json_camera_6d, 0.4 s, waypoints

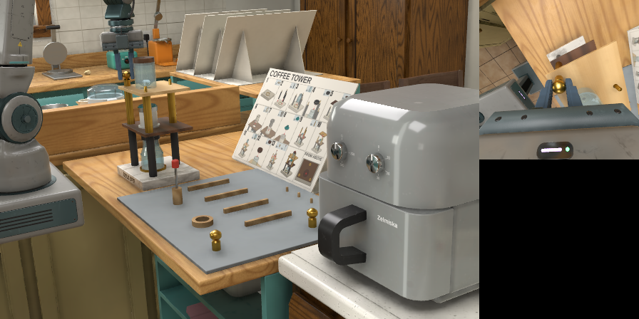R -316 -236 1766, 5 96 28, 99 -9 13, 22. Base. Camera 1422, -5 -96 -27
{"arm": {"position": [-0.316, -0.236, 1.766], "rotation": [-0.147, -0.266, 0.953, 0.988, -0.093, 0.126], "gripper": 0.022}, "base": [0.000, 0.000, 0.000]}

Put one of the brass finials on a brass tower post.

{"arm": {"position": [-0.316, -0.236, 1.766], "rotation": [-0.147, -0.266, 0.953, 0.988, -0.093, 0.126], "gripper": 0.035}, "base": [0.000, 0.000, 0.000]}
